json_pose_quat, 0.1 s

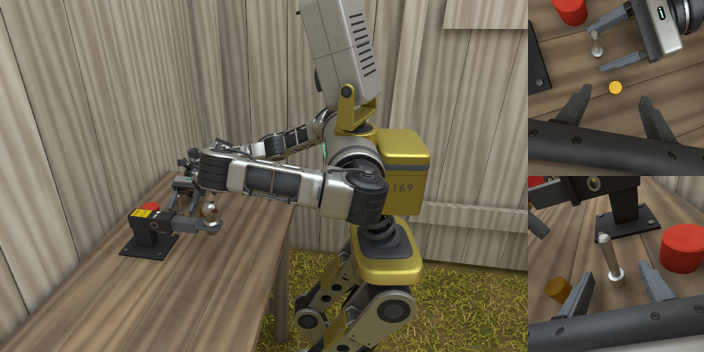R 567 -169 26, 12 90 -41, 99 -13 1, 63. L 475 -148 92, 37 -28 -89, -61 -80 0, 66. Base. Camera 172 907 729, 9 -88 -47, -100 -9 -3
{"right": {"position": [0.567, -0.169, 0.026], "rotation": [0.357, -0.629, -0.555, -0.411], "gripper": 0.063}, "left": {"position": [0.475, -0.148, 0.092], "rotation": [0.076, 0.920, -0.310, 0.227], "gripper": 0.066}, "base": [0.000, 0.000, 0.000]}

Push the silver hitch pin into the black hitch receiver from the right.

{"right": {"position": [0.567, -0.167, 0.020]}}
